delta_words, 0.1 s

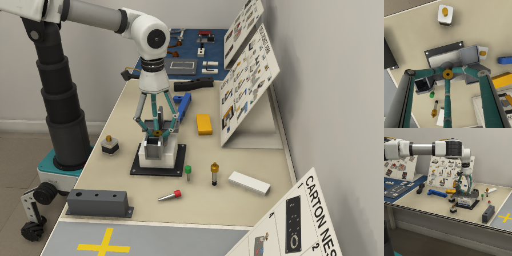R -107 590 879, -1 100 1, 75 0 66, 25, tips 0 -19 198, 16 9 199, -18 9 199. Base. Camera 686, -1 55 84, 100 1 0

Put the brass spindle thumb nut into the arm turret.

R up 1 away 1 tipaway 0 open 1t500499500i501500500m501499500 B500500500
